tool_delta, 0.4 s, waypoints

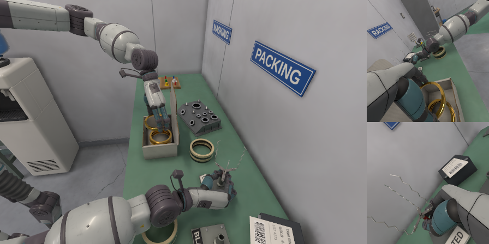R 156 530 354, 46 24 85, 84 17 -51, 5, tips 22 47 153, 31 67 155, 6 79 154. L -108 453 575, 0 100 0, -51 1 86, 101, tips 22 3 154, 29 -118 155, 5 -119 155. Base. Camera 1400, 1 62 78, 100 -2 0

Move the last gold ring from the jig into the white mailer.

R500499499500500500495t504520493i498481491m500494498 L496508506500500500485t500479502i500516502m501505500 B500500500
